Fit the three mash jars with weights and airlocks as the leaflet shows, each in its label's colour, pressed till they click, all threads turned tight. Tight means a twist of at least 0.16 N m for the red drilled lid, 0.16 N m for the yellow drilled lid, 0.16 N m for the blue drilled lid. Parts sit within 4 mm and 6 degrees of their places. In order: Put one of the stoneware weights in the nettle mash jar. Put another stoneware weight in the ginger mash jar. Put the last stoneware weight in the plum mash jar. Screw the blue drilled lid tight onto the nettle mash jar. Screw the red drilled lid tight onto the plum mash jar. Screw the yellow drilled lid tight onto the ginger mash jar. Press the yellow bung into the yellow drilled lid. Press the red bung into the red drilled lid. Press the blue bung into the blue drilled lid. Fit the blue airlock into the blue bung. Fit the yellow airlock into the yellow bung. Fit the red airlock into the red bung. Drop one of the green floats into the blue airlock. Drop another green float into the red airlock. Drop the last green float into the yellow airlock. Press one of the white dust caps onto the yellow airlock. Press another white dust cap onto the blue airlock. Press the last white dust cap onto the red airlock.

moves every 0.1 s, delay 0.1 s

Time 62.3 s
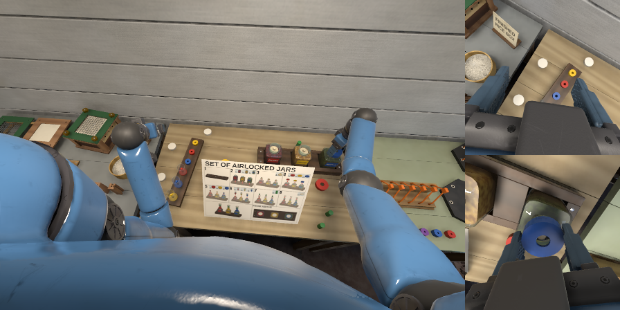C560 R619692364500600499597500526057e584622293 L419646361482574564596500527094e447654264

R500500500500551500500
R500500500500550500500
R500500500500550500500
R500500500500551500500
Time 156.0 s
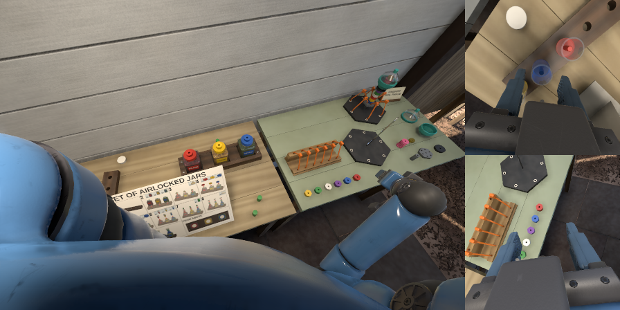C560 R629646308547574548571501429068e559654236 L357693282483597516566500575050e444654258

L500513500500499501500
L501519500
L501521500
L500519500
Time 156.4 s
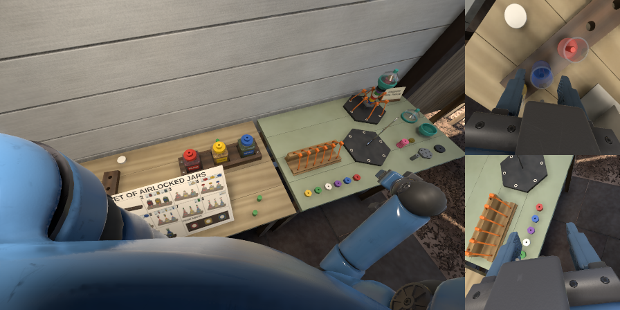C560 R629646308547574548571501429068e559654236 L357698282482597516566500575050e446654258

L500513500
L501507499
L500503499
hold
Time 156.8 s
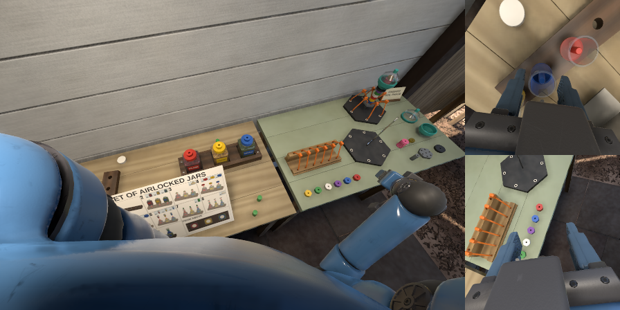C560 R629646308547574548571501429068e559654236 L358704282482597516566500575050e447654257

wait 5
L500499500
hold
hold
hold
L499500500500500500476
hold
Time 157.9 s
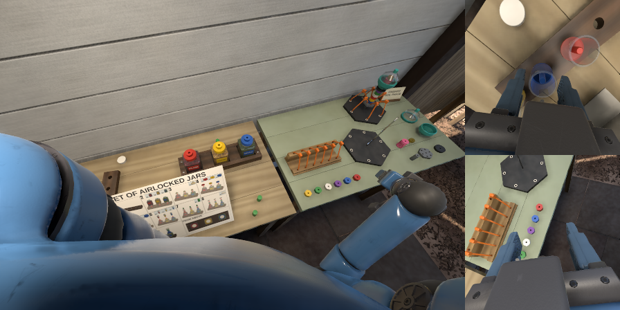C560 R629646308547574548571501429068e559654236 L357704282482597516566500575050e446654257

L500500500
hold
hold
hold
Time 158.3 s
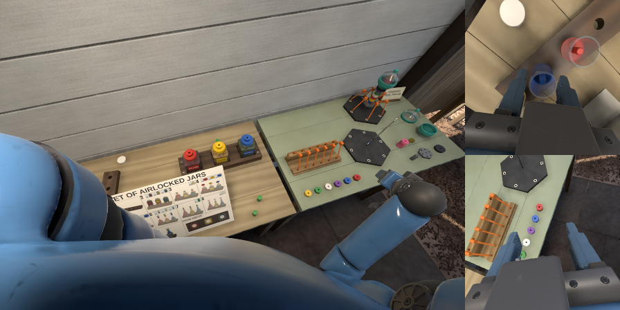C560 R629646308547574548571501429068e559654236 L357704282482597516566500575038e446654257

hold
hold
L500496500
L500488500
L501478502
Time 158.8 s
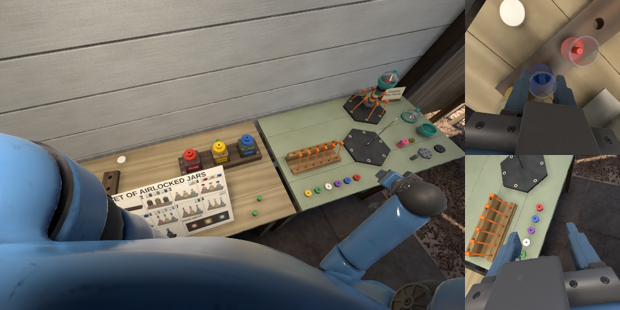C560 R629646308547574548571501429068e559654236 L357703282482597516566500575037e446654257

L503467506500501500500
L509463516500503500500
L518464531500505500500
L524470543500506500500
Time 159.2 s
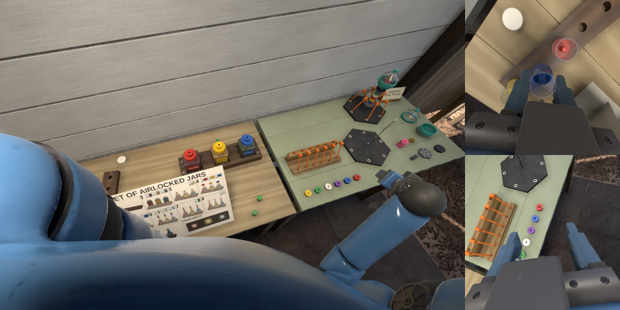C560 R629646308547574548571501429068e559654236 L359690286481597516567501574037e445654258

L527476549501507500500
L529481550501508500500
L530484551501508500500
L531486551502509500500
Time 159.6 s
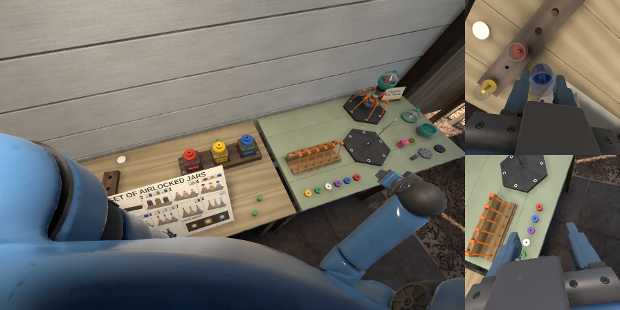C560 R629646308547574548571501429068e559654236 L371679306482597518574501567037e445654259

L531488551502509500500
L532489551502509500500
L534488551501511500500
L536488549501512500500
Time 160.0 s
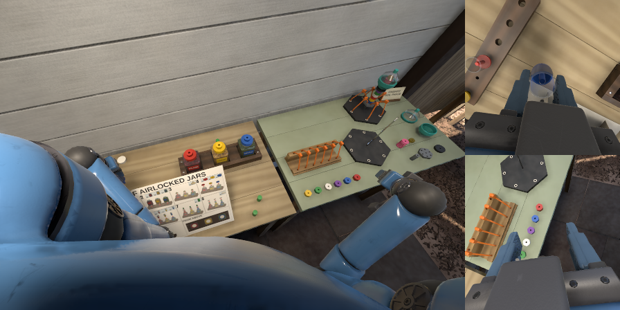C560 R629646308547574548571501429068e559654236 L385673329484596522582501557037e443653264

L537487548502513500500
L540487546502514500500
L543488543502515500500
L546488540502517500500
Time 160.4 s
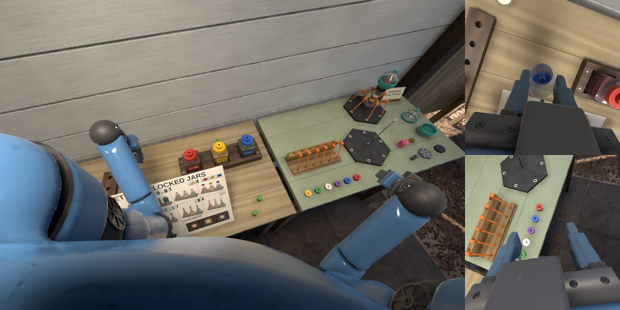C560 R629646308547574548571501429068e559654236 L404667352489596526593501537037e441651276

L549489538502518500500
L551491534501519499500
L553492531501519499500
L555494528501518499500
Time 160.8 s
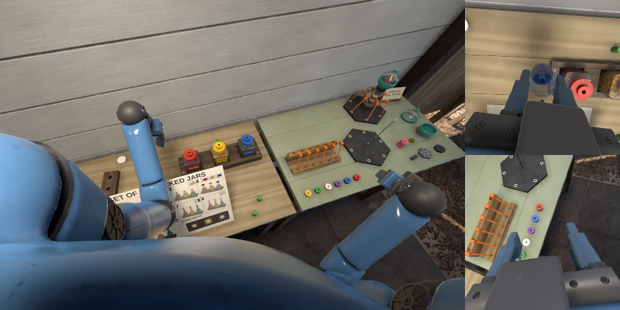C560 R629646308547574548571501429068e559654236 L423663366495595530599501514037e443650283

L556495524500517499500
L558496520499517500500
L559497516499515500500
L560499513499514500500
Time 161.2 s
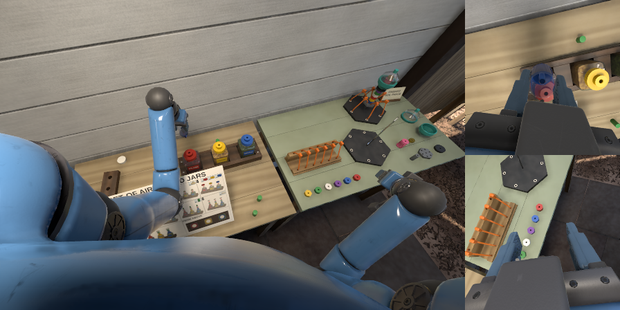C560 R629646308547574548571501429068e559654236 L448660377503596529599501487037e448647292

L560499510498513500500
L560500507498512500500
L561501505498511500500
L561502503499511500500
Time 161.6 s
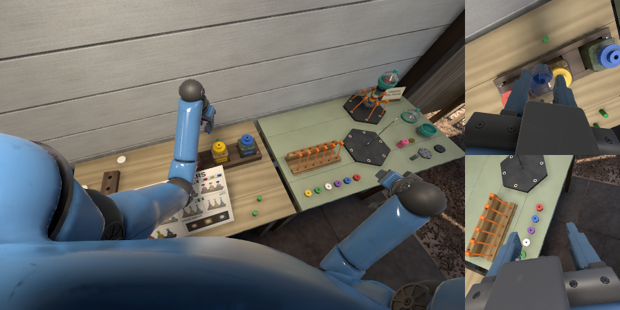C560 R629646308547574548571501429068e559654236 L475660381508596525595501468037e457643298

L560502501499510500500
L556503499499508500500
L551503498499507500500
L542502498499506499500
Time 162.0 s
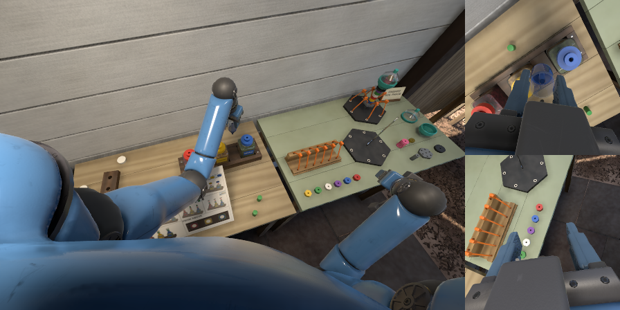C560 R629646308547574548571501429068e559654236 L505662382511597522588501453037e471638303

L530502498500504499500
L518502498500502500500
hold
L501499500
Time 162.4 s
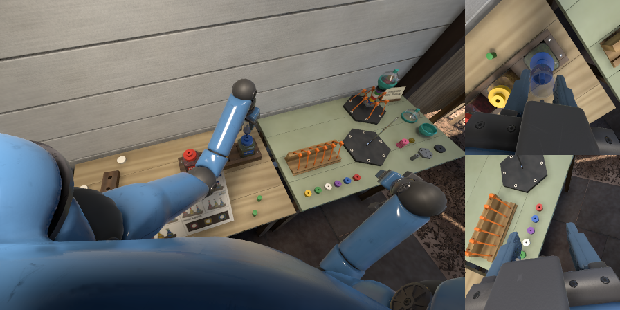C560 R629646308547574548571501429068e559654236 L516663381512597520586500448037e474637304

hold
hold
L499506500501500500500
L499513500
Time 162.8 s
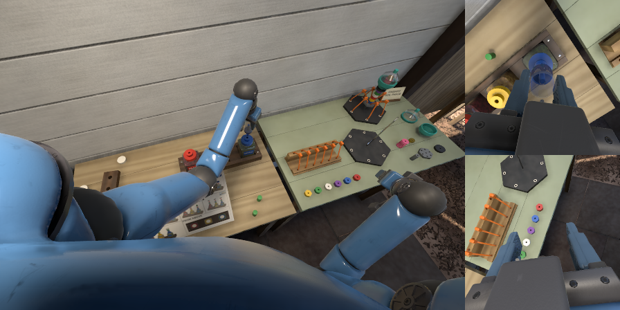C560 R629646308547574548571501429068e559654236 L517663381512597521586500448037e474637304

L499516500
L500514500
L500512500
L500509500
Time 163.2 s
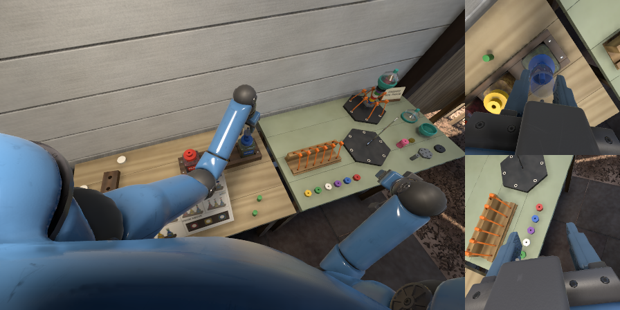C560 R629646308547574548571501429068e559654236 L516669381512597521586500448037e474638302

L500510500
L500512499
L499517499
L499522500
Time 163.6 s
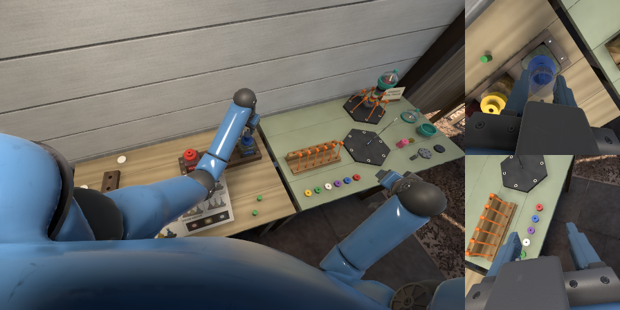C560 R629646309547574548571502429068e559654237 L517671382512597522586501448037e473639302

L499522501498500501500
L499522501
hold
L499521500
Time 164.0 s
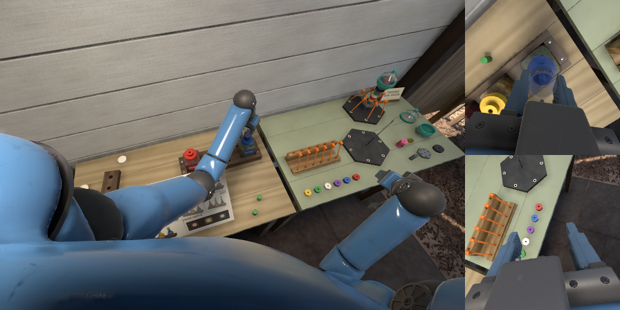C559 R629646309547574548571502429068e559654238 L517672383513596523585501448037e473639303

L499514500
L499507500
L499503500
L499500500
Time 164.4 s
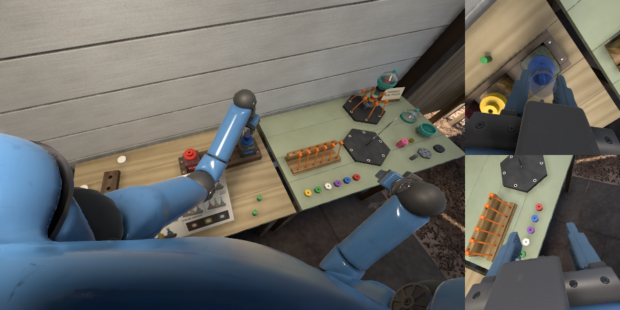C560 R629646308547574548571501429068e559654236 L517671382513597522585501448037e473639301

L499499499
hold
hold
hold
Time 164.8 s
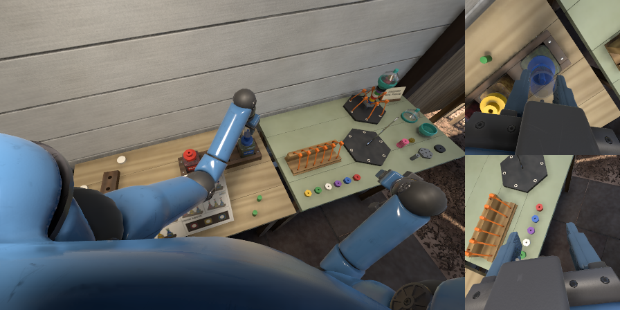C560 R629646308547574548571501429068e559654236 L517671381513597522585501448037e473639301

L499499500499500501514
hold
hold
hold
